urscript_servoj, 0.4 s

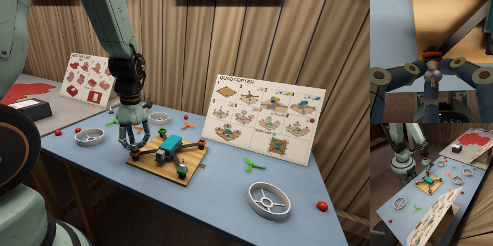R joints -6 9 136 -3 25 131, 302 32 76, 0 0 -100, -55 -84 0, 16, tips 0 -14 146, 15 8 147, -14 8 146. Torso joints 218. Base. Camera -82 -297 406, 83 33 -45, 40 -92 7
servoj([-0.0997, 0.1573, 2.3678, -0.0456, 0.4433, 2.2909])
rq_move(227)
set_thumb([0.000, -0.014, 0.146])
set_index([0.015, 0.008, 0.147])
set_middle([-0.014, 0.008, 0.146])
set_torso([0.218])
set_base([0.000, 0.000, 0.0000])

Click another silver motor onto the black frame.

servoj([-0.0997, 0.1723, 2.3699, -0.0478, 0.4258, 2.3051])
rq_move(254)
set_thumb([0.000, -0.002, 0.140])
set_index([-0.002, -0.001, 0.137])
set_middle([0.003, -0.001, 0.136])
set_base([0.000, 0.000, -0.0001])
